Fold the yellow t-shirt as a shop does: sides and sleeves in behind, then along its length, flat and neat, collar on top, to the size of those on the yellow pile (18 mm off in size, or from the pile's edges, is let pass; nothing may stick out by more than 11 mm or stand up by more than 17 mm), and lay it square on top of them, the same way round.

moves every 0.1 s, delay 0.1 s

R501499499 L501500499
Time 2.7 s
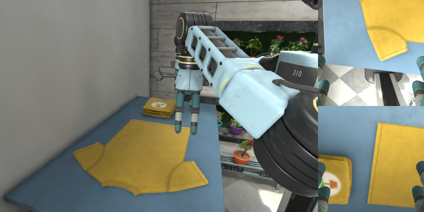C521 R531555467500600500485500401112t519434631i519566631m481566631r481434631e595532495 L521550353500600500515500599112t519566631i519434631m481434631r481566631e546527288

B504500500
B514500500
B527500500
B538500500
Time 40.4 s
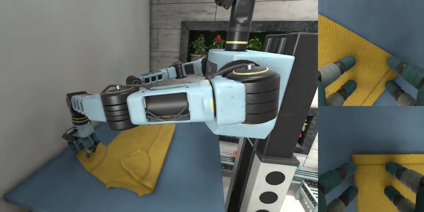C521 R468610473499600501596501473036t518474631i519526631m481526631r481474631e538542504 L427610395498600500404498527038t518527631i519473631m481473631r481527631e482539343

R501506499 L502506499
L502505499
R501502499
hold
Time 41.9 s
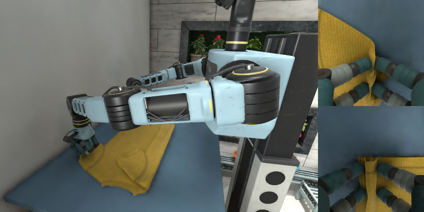C521 R469612472500600500596500473007t518487628i519510627m481510627r481490627e538543504 L428613395499600500404500527001t518512627i519494625m481491626r481508626e483540344

Rt500504500i500495499m500492498r500507498 Lt500504503i500492504m500495503r500505503
R504499498t500501501i500499501m500496500r500503500 L504499497t500507503i500488505m500490504r500510504
Rt500497502i500505503m500503502r500497502 L504500498i500490504
R503500499t500494503i500510505m500508504r500492504 L504500498i500493503m500492503r500508503
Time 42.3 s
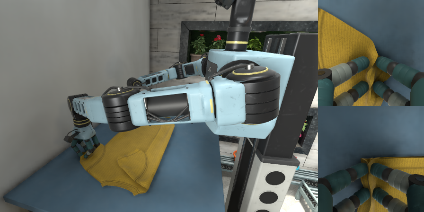C521 R470612472500600500596500473001t518489628i519507627m481509628r481491628e538543504 L429612395499600500404499527013t518516630i519487629m481486630r481513629e482540342

R503500499i500509504 L504501498i500498501m500497501r500503501
R503500499t500496502 L504501498t500496499i500504499m500505499r500495499
R503500499t500499501i500502501m500502501r500499501 L504502498t500491497i500512495m500513495r500487495
R503501499t500504499i500495499m500495499r500506498 L504502498t500485494i500521490m500522490r500478490
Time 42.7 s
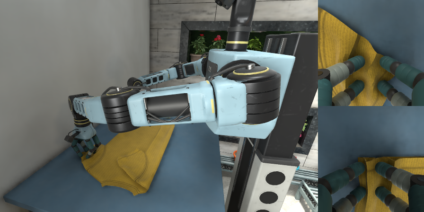C521 R471612472500600500596500473013t518485631i519513630m481514630r481485631e539543504 L429612395499600500404499528016t518518631i519485630m481484630r481516631e482540341

R504501498t500509497i500489496m500489496r500513495 L504501498t500481491i500527485m500527485r500473485
Rt500514494i500481492m500481492r500520491 Lt500485493i500521488m500523487r500477487
R504500498t500515493i500479489m500479489r500522489 L504499498i500522487m500524486r500476486
L504500498t500484492i500523486m500525485r500475485
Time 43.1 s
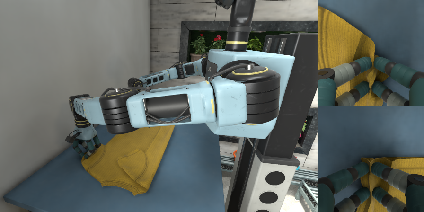C521 R471612472500600500596500473000t518491629i519507628m481508629r481491629e539543504 L430612394499600500404499527000t518510628i519494627m481492628r481508628e482540340

R503500499t500512495i500483491r500518491 L504500498t500483492r500474485
R503500499t500511495m500482491
Ri500484492r500517491 Lm500526484
Rm500483492r500516492 Li500524485r500474484
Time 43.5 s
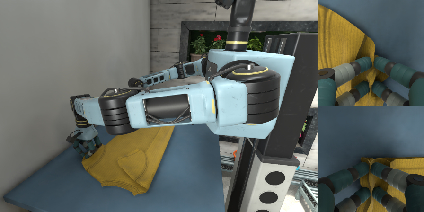C521 R472612472500600500596500473000t518491629i519507628m481508629r481492629e540542505 L431612394499600500404499527000t518510629i519494627m481492628r481508628e481540338

Rt500513494i500481490m500480489r500520490
Rt500517491i500476485m500475484r500525485
Rt500518490i500475484m500473483r500527483 L502500499
Ri500474483
Rt500519490m500472482r500528483
hold
R501500499
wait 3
R502497499500500501500 L503494498
R502495498500500502500 L505488497500500501500
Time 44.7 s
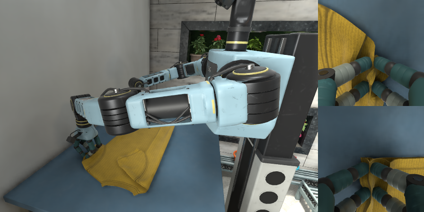C521 R472612471500600500596500473000t518491629i519506628m481508629r481492629e540542505 L431612394499600500404500527000t518510629i519494627m481492628r481508628e481540338

R503493498501500503500 L508483497501500502500
R503491498501500503500 L509480497501500503500
R504491498501500504500 L510480496501500503500
R504491498501500504500 L511481496501500503500
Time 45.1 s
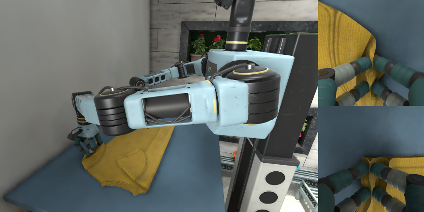C521 R473610471497600501596503473000t518491629i519506628m481508629r481492629e542541506 L433608393497600500404497527000t518510629i519494627m481492628r481508628e480537332

R504491498501500505500 L512481496501500503500
R505491498501500505500 L513481496501500503500
R506492498501500505500 L515481495501500503500
R506492498502500505500 L516481495501500504500
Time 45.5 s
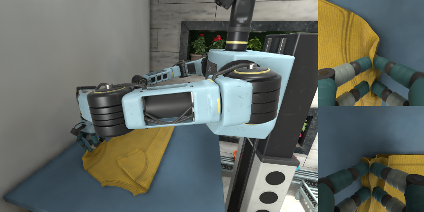C521 R474608471493600502596507473000t518490629i519506628m481508629r481492629e544540507 L436603393494600501404494527000t518510629i519494627m481492628r481508628e480535328

R507492498502500505500 L518482494501500504500
R507492497502500505500 L518483494501500504500
R507492498501500505500 L519483494502500504500
R507493497501500506500r500528482 L520484494502500504500
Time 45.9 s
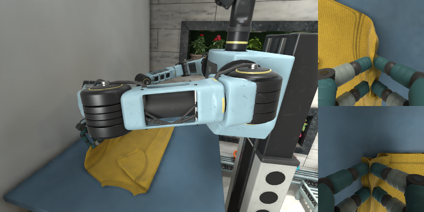C521 R476606470487599504595514473000t518490629i519506628m481508629r481492629e547539508 L441596391489599502404488527000t518510629i519494627m481492628r481508628e479531320

R508493497501500506500 L521485494502500505500
R508493497502500506500 L521486494501500505500
R508493497502500506500i500474483 L522487493501500505500
R508494497502500507500 L522488493501500505500
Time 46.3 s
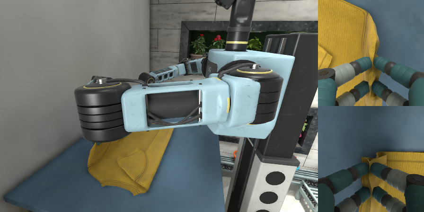C521 R477603470481598506594520474000t518490629i519506628m481508629r481492629e551537510 L447592390483598504405483527000t518510629i519494627m481492628r481508628e480529314

R508494498502500507500 L523489493502500505500t500482491
R509495498502500507500 L523490493502500506500
R508495497502500507500 L523492493502500505500
R508496497501500506500 L522495493501500505500
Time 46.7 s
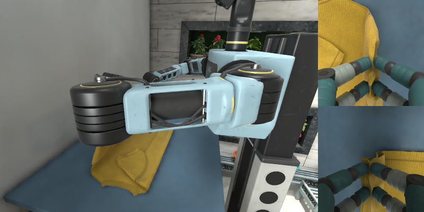C521 R480602469473596508593528474000t518490629i519506628m481508629r481492629e555536511 L454589388477597506407476526000t518510629i519494627m481492628r481508628e481527309

R507498497501500506500 L520498494501500505500
R506499498501500506500 L519501494501500505500
R505501498502500506500 L518505494501500506500
R505502498502500506500 L518508494502500506500
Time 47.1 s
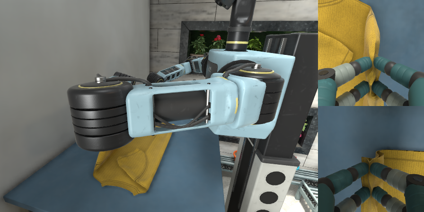C521 R481601469467594509590534474000t518490629i519506628m481508629r481492629e558535511 L460588386472596508408471526000t518510629i519494627m481492628r481508628e482527305

R505503498502500506500 L518511495502500505500r500473483
R504504498501500506500 L517512495502500505500
R504504499501500505500 L516514495501500505500
R504505499501500505500 L515514496501500505500
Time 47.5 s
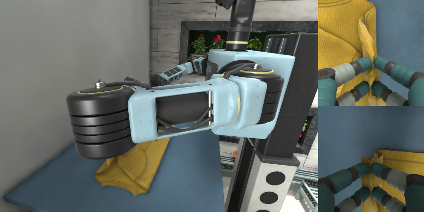C521 R482602468462592511588540475000t518490629i519506628m481508629r481492629e560534511 L464591385467594509410465525000t518510629i519494627m481492628r481508629e483529304

R504505499502500505500 L515515496501500505500
R504504498502500505500 L514515496501500505500e501506499
R503504498502500505500 L513514496501500505500e501506497
R503505498501500505500 L513514496501500505500e501507499
